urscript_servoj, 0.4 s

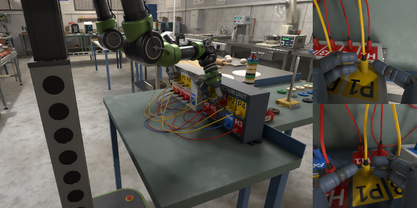R joints -22 8 80 -33 -92 -69, 520 -92 922, 13 15 -98, -8 99 14, 24, tips 0 -21 130, 12 20 131, -12 20 131. L joints 8 3 86 -30 -74 -97, 522 315 922, 15 -16 -98, 12 98 -14, 25, tips 0 21 130, 12 -20 130, -12 -20 130. Torso joints 819. Base. Camera -60 -850 1280, 35 86 -37, 92 -38 -1
servoj([-0.3867, 0.1463, 1.4043, -0.5673, -1.6021, -1.2080]) # right
rq_move(206) # right
set_thumb([0.000, -0.021, 0.130]) # right
set_index([0.012, 0.020, 0.131]) # right
set_middle([-0.012, 0.020, 0.131]) # right
servoj([0.1479, 0.0579, 1.5097, -0.5171, -1.2976, -1.6937]) # left
rq_move(205) # left
set_thumb([0.000, 0.021, 0.130]) # left
set_index([0.012, -0.020, 0.130]) # left
set_middle([-0.012, -0.020, 0.130]) # left
set_torso([0.819])
set_base([0.000, 0.000, 0.0000])

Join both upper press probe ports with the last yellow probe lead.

servoj([-0.3619, 0.0567, 1.6047, -0.5442, -1.6861, -1.3506]) # right
rq_move(207) # right
set_thumb([0.000, -0.022, 0.130]) # right
set_index([0.012, 0.020, 0.130]) # right
servoj([0.1947, -0.0544, 1.7284, -0.4573, -1.3339, -1.7663]) # left
set_thumb([0.000, 0.022, 0.129]) # left
set_index([0.012, -0.021, 0.130]) # left
